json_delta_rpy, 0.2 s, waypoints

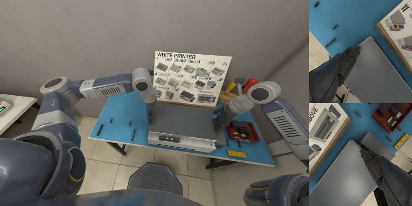R 402 -200 973, 1 82 -57, 1 -57 -82, 29, tips 55 104 75, 27 143 97, 4 153 102, -18 145 97, -40 123 85. L 400 -1 972, 1 -80 -59, 0 -59 80, 29, tips 55 -104 74, 27 -143 97, 4 -153 103, -18 -145 98, -39 -121 88. Base. Camera 107 10 1431, 59 9 -80, 15 -99 0

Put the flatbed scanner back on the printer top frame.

{"right": {"position": {"x": -1.9, "y": 7.0, "z": 2.7}, "rotation": {"roll": 5.8, "pitch": -0.2, "yaw": 0.4}, "grip": 0.13, "thumb": {"thumb_x": 0.1, "thumb_y": -0.1, "thumb_z": 0.1}, "index": {"index_x": -1.9, "index_y": -22.0, "index_z": 18.0}, "middle": {"middle_x": 0.1, "middle_y": -11.7, "middle_z": 11.0}, "ring": {"ring_x": 0.8, "ring_y": -16.7, "ring_z": 14.7}, "little": {"little_x": -0.1, "little_y": 0.0, "little_z": -0.5}}, "left": {"position": {"x": 0.0, "y": -6.7, "z": 4.8}, "rotation": {"roll": -5.7, "pitch": -0.2, "yaw": 0.0}, "grip": 0.14, "thumb": {"thumb_x": 0.0, "thumb_y": 0.1, "thumb_z": 0.0}, "index": {"index_x": -0.9, "index_y": 18.3, "index_z": 15.6}, "middle": {"middle_x": 1.0, "middle_y": 12.0, "middle_z": 11.0}, "ring": {"ring_x": 0.0, "ring_y": 21.0, "ring_z": 17.0}, "little": {"little_x": -0.4, "little_y": -2.0, "little_z": -3.0}}, "base": {"forward": 0.1, "left": 0.0, "turn_left": 0.0}}
